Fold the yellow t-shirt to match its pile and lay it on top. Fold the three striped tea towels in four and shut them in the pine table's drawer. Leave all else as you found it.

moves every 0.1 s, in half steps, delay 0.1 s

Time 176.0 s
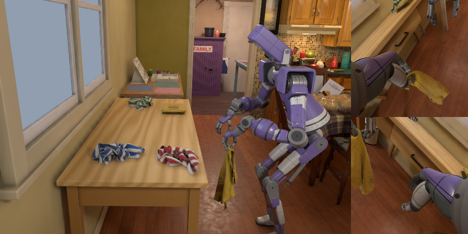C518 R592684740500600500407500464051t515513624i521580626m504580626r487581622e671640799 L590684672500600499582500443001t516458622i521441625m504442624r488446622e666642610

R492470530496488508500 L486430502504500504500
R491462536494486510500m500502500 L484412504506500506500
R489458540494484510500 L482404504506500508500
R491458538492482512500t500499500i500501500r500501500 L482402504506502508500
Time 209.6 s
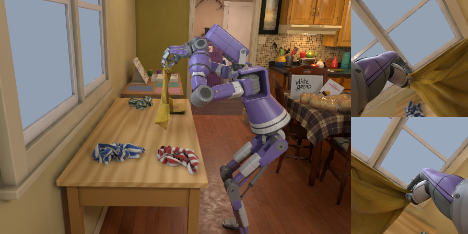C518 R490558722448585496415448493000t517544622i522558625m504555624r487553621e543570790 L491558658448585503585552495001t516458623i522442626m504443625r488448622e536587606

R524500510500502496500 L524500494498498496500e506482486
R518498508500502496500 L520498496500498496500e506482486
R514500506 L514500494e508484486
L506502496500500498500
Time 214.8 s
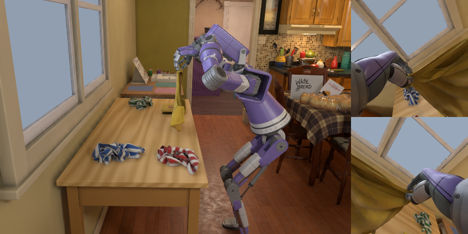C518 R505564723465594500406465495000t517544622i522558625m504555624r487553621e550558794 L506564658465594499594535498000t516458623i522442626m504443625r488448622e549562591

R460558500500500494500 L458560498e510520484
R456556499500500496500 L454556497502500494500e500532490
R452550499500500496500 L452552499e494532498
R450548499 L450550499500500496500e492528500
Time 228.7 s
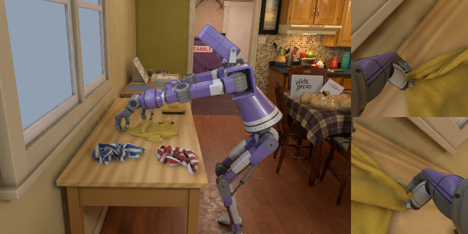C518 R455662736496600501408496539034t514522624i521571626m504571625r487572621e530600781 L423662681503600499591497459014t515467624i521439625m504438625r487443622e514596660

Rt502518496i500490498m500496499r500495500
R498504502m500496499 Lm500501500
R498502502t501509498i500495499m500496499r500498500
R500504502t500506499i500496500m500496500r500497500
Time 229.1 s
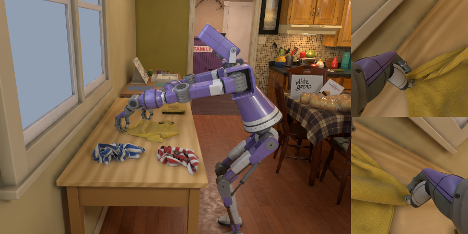C518 R455662736496600501408496539010t516539621i521561624m504566624r487565621e530601781 L423662681503600499591496459013t515468624i521440625m504439625r487444622e513596660

R500504502t500502500i500498500r500496500
R500504502t499498501i500499500
Rt499496502r500496500
R500506502t499495502i500501500
Rt499494502i500502501
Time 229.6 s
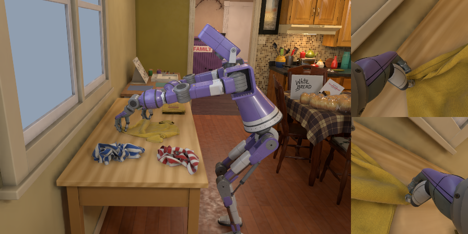C518 R455663736495600501408495539007t516540621i521560624m504564624r487561621e530601781 L423662681503600499591497459013t515468624i521440625m504440625r488445622e514596660

R500508500t499493502m500500501
hold
Rt499493502
Rt499492502i500501500r500501500
Rt499493503i500500501m500498500r500503500
Rt500498502i500499500r500499500
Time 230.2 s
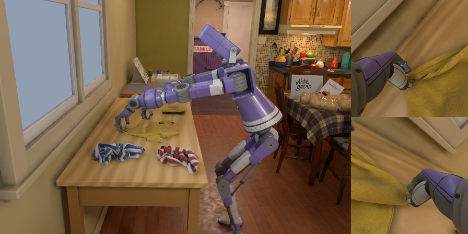C518 R454663736495600501408495539010t516538622i521563625m504563625r487560621e530601781 L423662681503600499591497459013t515468624i521440625m504440625r488445622e514596660

Rt500504500i500495499m500497499
R504508502t501510497i500491497m500495498r500496500
R502508502
Ri500493498m500496499
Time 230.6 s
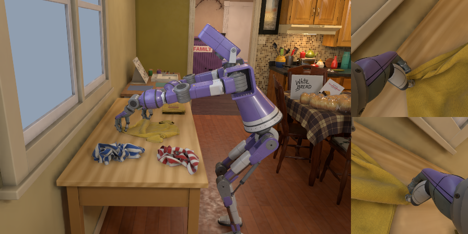C518 R455663736495600501408495539002t516542621i521559624m504560624r487557621e530601781 L423662681503600499591497459013t515468624i521440625m504440625r488445622e514596660

Rt501507497r500499500
Rt501508497m500497499r500499500
Rm500496499
Ri499493498r500499500
hold
R500508502
Rt501509497r500499500
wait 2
Ri500492498m500496499 Lt500498500i500501500
L500502500t501493498i500504499m500502500
Rr500499500 L500504500t501487496i500507498m500504499
Rt501510497i499492497 L500506500t501485495i500509497m500505498r500501500
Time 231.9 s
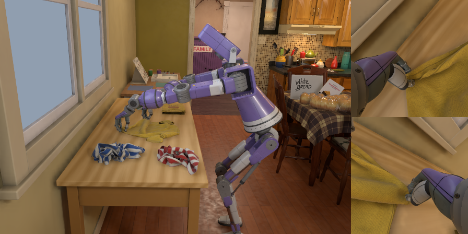C518 R454663736495600501408495539001t516542622i521558625m504558625r487555621e530601781 L423662681503600499591497459010t515466624i521441625m504440625r488445622e514596660

Rm501496498 L498506500
Rr500499500 Lm500504499
Rt501511496 L500506500i499506498r500501500
Rm500495498 L500506500
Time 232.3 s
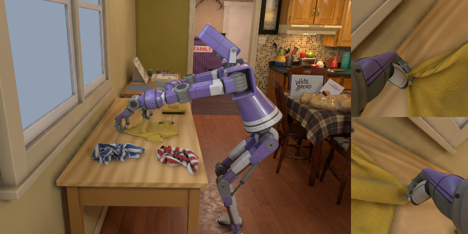C518 R454662736495600501408495539001t516542622i521558625m504558625r487554621e530601781 L423662681503600499591497459002t516460622i521444624m504442624r488445622e514597661

Lt501490496
Li500507498m500504499r500501500
L500504500
hold
L500506500t501489496
Lm500504498r500501500
hold
L500504500
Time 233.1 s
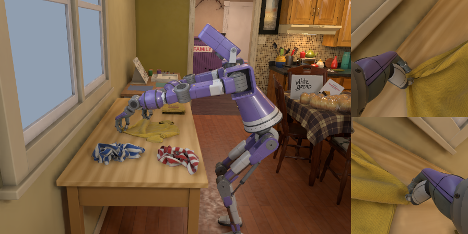C518 R454662736495600501408495539001t516542622i521558625m504558625r487553621e530601781 L423663681503600499591497459001t516460622i521445624m504443625r488447622e514597661

Li499507498
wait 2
R500508502 L500502498t501488496m500504499e500504484
R502498504 L500492496500498502500e500508438
R503486506 L507480491
R505466506502498500500 L519464488502498504500i499508497m501505498r500501500
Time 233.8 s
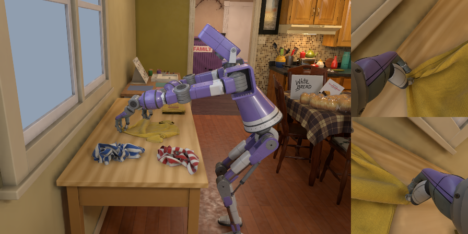C518 R455662736495600501408495539001t516542622i521558625m504558625r487553621e530601781 L423662681502600499591497459001t516461623i521445625m504443625r488448622e514597656

R507444507502496502500 L529444487505496506500t501487495
R509432509502496504500 L535432487505494508500
R511430509502494504500 L539428490505494508500
R513428507502494504500i500491497e504462526 L540428494505494508500
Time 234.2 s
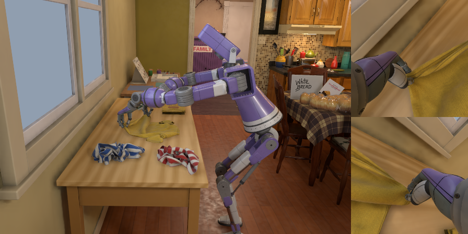C518 R456653738494600502407494537001t516542622i521558625m504558625r487553621e531597785 L428652678498600500593502462001t515460623i520445625m504444625r488449622e516595634

R513430507502494504500e507458527 L540428496505494506500
R515430507503492506500 L542428496503492506500
R517432506503492506500i499491497 L542428496503492506500
R519430506501492506500 L544430496503492506500e520468456
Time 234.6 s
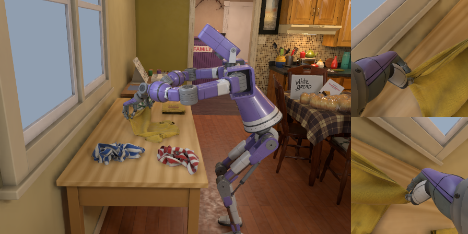C518 R459636739490599504406489531001t516542622i522558625m504558625r487553621e533588792 L437636677492600502594508468001t515460623i520445625m504444625r488449622e521588618

R520430504501492506500 L544430496503492506500e520468460
R520432504503494506500 L544434496503492506500e519472466
R521430506503494506500 L544432498503492506500
R523434506502492504500 L544434500501492506500
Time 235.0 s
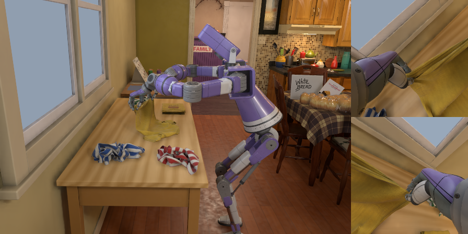C518 R463622740485599504405484527001t516542622i521558625m504558625r487553621e535582796 L446621676487599504596514474001t515460623i520445625m504444625r488449622e525582610

R523432506500492504500 L544430500501492506500
R525430506501494506500e514464517 L544430500501494506500
R527432505501496506500r500499500 L544432500503496506500
R527432505503496506500 L544434502503496506500
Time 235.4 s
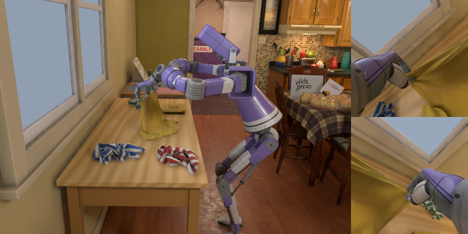C518 R468607742480598504404480522001t516542622i521558625m504558625r487553621e538575800 L455607676482598504596519479001t515460623i520445625m504444625r488449622e529577606

R529432507503496506500 L544432502501496506500
R529432507501496506500 L543434504501496506500
R531434505500496504500 L545432504501496506500e509464493
R533434507500496504500 L544432502501496506500
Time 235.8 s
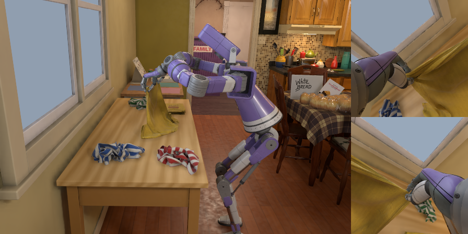C518 R473593743476597505405476519001t516542622i521558625m504558625r487552621e541570803 L463593677477597505595524482001t515460623i520444625m504444625r488449622e531571604

R535432505501496506500 L544432502501496506500
R537434506501496506500e521466514 L545434504501496506500
R537432506501496506500 L545434506500496504500e504466504
R539432506503496506500 L547432506500496504500
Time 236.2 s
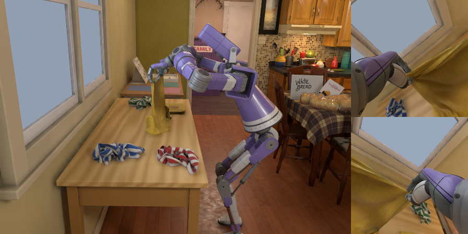C518 R480580744472596504405472516001t516542622i521558625m504558625r487552621e545563806 L473579677472596504595528485001t515460623i520444625m504444625r488449622e532565604

R539432506503496506500 L547430506501496506500
R541434506500496504500 L547434506501496506500
R543432506501496506500 L545432508501496506500
R543434508501496506500 L545434508501496506500
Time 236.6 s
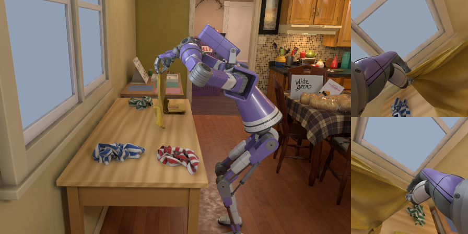C518 R489566745468595504406468513001t516542622i521558625m504558625r487552621e549557807 L482565678468595504594532488001t515460623i520444625m504444625r488449622e533557605

R545434508501494506500 L547434508501496506500
R541440506500496504500 L543440508501496506500e507458511
R533452505502498504500 L533452507
R520470502 L520470504500498502500
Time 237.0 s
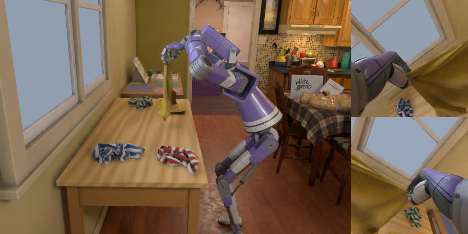C518 R497553747464593504407464510001t517542622i521558625m504558625r487552621e552551808 L491552680464593503593537491001t515460623i520444625m504444625r488449622e534549608

R508490501500498500500
hold
hold
hold
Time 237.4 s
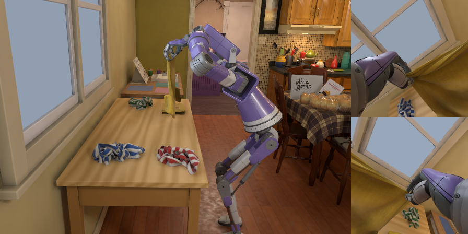C518 R499550747463593504407463509001t517542622i521558625m504558625r487552621e553551808 L493550680463593503593537491001t515460623i520444625m504444625r488449622e534548609

hold
hold
hold
hold
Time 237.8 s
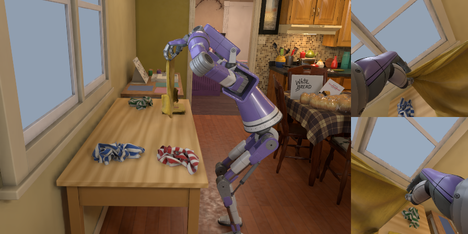C518 R499550747463593504407463509001t517542622i521558625m504558625r487552621e553551808 L492550680463593503593537491001t515460623i520444625m504444625r488449622e534548609

hold
hold
hold
hold
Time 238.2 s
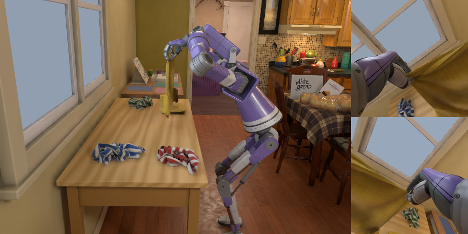C518 R499550747463593504407463509001t517542622i521558625m504558625r487552621e553551808 L492550680463593503593537491001t515460623i520444625m504444625r488449622e534548609

hold
hold
hold
hold
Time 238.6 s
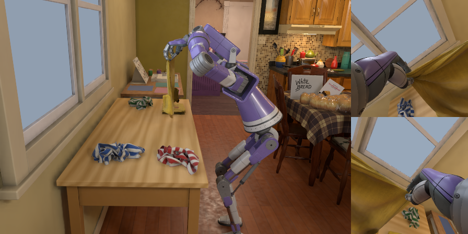C518 R499550747463593504407463509001t517542622i521558625m504558625r487552621e553551808 L492550680463593503593537491001t515460623i520444625m504444625r488449622e534548609

B499500503
B496501514
B492502530
B490503540
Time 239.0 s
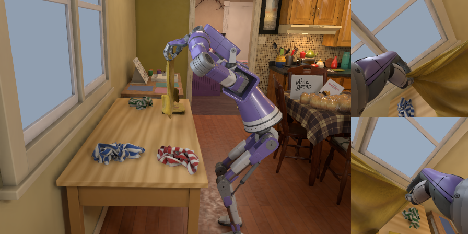C518 R498551744463593503407463507001t517542622i521558625m504558625r487552621e550551805 L494550677463593502593537494001t515460623i520444625m504444625r488449622e539548605

B491503538
B494502524
L498500502
hold
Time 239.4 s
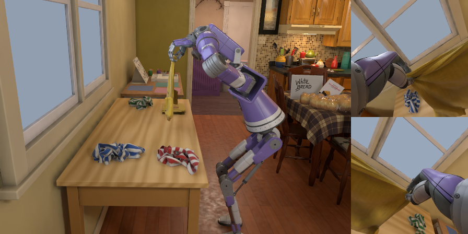C518 R499550732463593500407463498000t517542622i521558625m504557625r487552621e545551799 L500550665463593499593537502001t515460623i520444625m504444625r488449622e549548599

hold
hold
hold
hold
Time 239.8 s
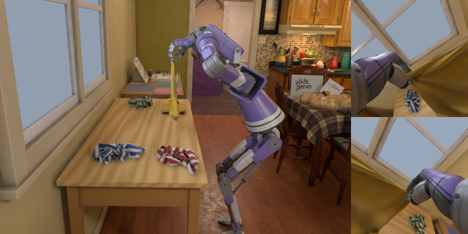C518 R499550733463593500407463498000t517542622i521558625m504557625r487552621e545551799 L500550665463593499593537502001t515460623i520444625m504444625r488449622e549548599

hold
hold
hold
R502510502 L502512498
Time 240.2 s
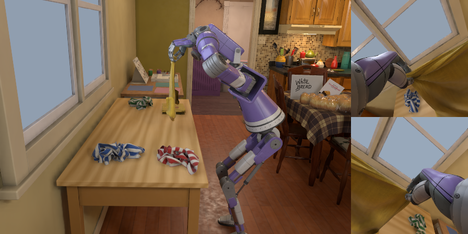C518 R499550733463593500407463498000t517542622i521558625m504557625r487552621e545551799 L500550665463593499593537502001t515460623i520444625m504444625r488449622e549548599

R504524506 L502526496
R504540510 L502544492
R502552510 L502556492
R500560508 L502562492500500502500
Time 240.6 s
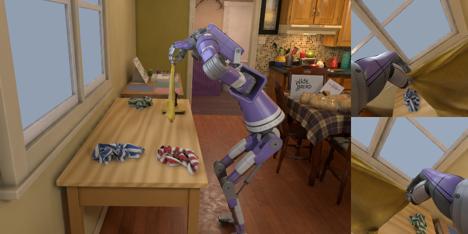C518 R499556734463593500407463498000t517542622i521558625m504557625r487552621e546555803 L500556664463593499593537502001t515460623i520444625m504444625r488449622e550553596

R498560506 L500562494
R494560504 L494560494
R488560504 L486560498
R474554502e504526510 L472554498e500524492
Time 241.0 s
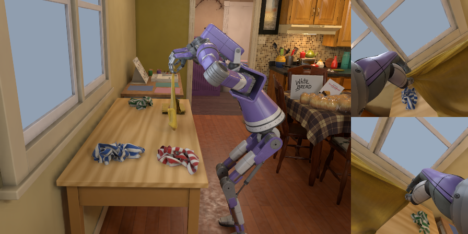C518 R498569735463593500407463498000t517542622i521558625m504557625r487552621e547562806 L499569663462593499592538502001t515460623i520444625m504444625r488449622e550560593

R462546501 L462546499
R452540499 L452540497
R450538499 L450538497
R450538499500500502500 L450538497
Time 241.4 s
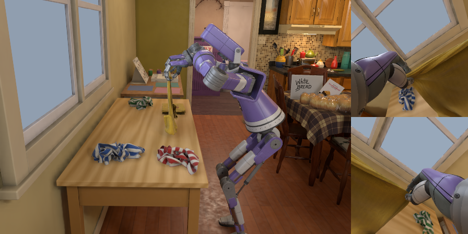C518 R491578735463593500407463498000t517542622i521558625m504557625r487552621e546567806 L492578663462593499593538502001t515460623i520444625m504444625r488449622e549565593

R450540499 L450540499
R450538499 L450538499
R450540499 L450540499
R450540501 L450540497
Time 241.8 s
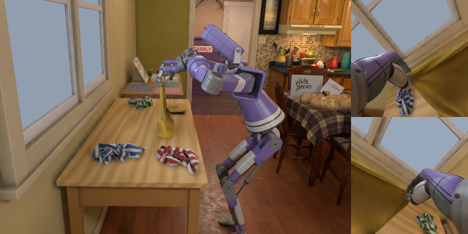C518 R482585735463593500407463498000t517542622i521558625m504557625r487552621e544571805 L483585663463593499593537502001t515460623i520444625m504444625r488449622e547569594

R450538501e492516494 L450538497e490518506
R450538499e490514492 L450538497e490514508
R450538499 L450538499
R450540499 L450538499
